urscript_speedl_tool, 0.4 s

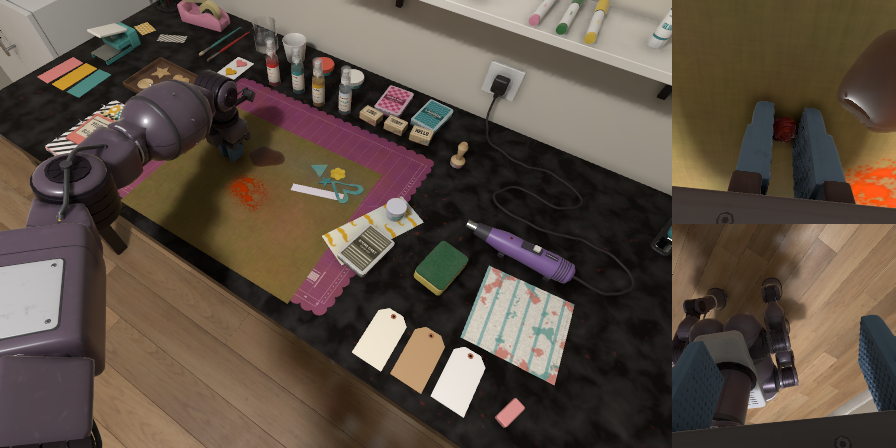R 141 422 -474, 0 100 0, 20 0 -98, 94. L -239 710 679, -1 100 0, 80 1 -60, 17. Camera 726, 1 83 55, 100 -1 0

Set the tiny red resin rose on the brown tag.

speedl(in_tool([0.000, 0.001, 0.000, 0.00, 0.00, 0.00]), a=5) # right
rq_move(0) # right
speedl(in_tool([0.003, 0.029, -0.065, -0.03, -0.04, 0.00]), a=5) # left
rq_move(222) # left
